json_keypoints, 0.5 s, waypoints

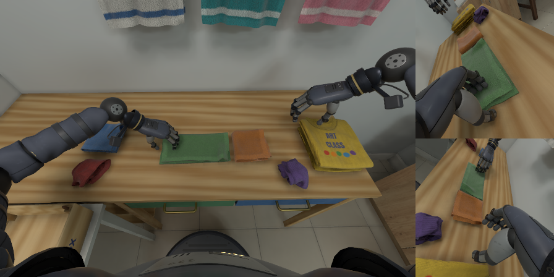R 494 -323 942, 0 0 -100, 24 97 0, 60, tips 15 9 124, 21 84 125, 4 84 125, -13 85 122, -28 87 110. L 479 164 802, 0 -7 -100, -4 100 -7, 50, tips 15 -14 124, 21 -79 125, 4 -79 125, -13 -79 122, -28 -82 109. Base. Head 0 54. Camera 123 0 1354, 58 0 -81, 0 -100 0
{"right": {"points": [493.8, -323.1, 1062.4, 484.1, -361.5, 942.4, 503.6, -284.3, 942.5], "thumb": [14.9, 9.3, 124.5], "index": [21.0, 83.9, 125.2], "middle": [3.7, 84.0, 125.1], "ring": [-12.7, 84.9, 121.7], "little": [-27.6, 87.0, 109.5]}, "left": {"points": [479.8, 172.4, 921.3, 477.9, 199.3, 799.3, 480.6, 129.5, 803.9], "thumb": [15.1, -14.4, 124.4], "index": [21.1, -79.4, 125.2], "middle": [4.1, -79.4, 125.4], "ring": [-12.9, -79.3, 121.8], "little": [-27.7, -81.8, 109.3]}, "base": [0.0, 0.0, 0.000], "head": [0.001, 0.949]}

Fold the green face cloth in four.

{"right": {"points": [493.6, -322.9, 1062.4, 483.9, -361.5, 942.3, 503.5, -283.9, 942.4], "thumb": [15.0, 9.1, 124.5], "index": [21.0, 84.0, 125.2], "middle": [3.7, 84.2, 125.1], "ring": [-12.7, 85.1, 121.7], "little": [-27.5, 87.0, 109.5]}, "left": {"points": [480.0, 173.3, 924.1, 478.1, 200.5, 802.0, 480.8, 130.3, 806.7], "thumb": [14.9, -14.3, 124.7], "index": [21.2, -79.2, 125.2], "middle": [4.2, -79.0, 125.1], "ring": [-12.6, -80.2, 122.4], "little": [-27.2, -82.2, 108.9]}}
